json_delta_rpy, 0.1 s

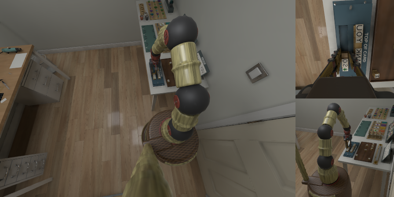R 603 -33 38, 1 0 -100, -12 -99 0, 27. Base. Camera 33 177 869, 36 -9 -93, -25 -97 0

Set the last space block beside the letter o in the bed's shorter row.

{"arm": {"position": {"x": -0.3, "y": -0.1, "z": 0.5}, "grip": 0.24}}
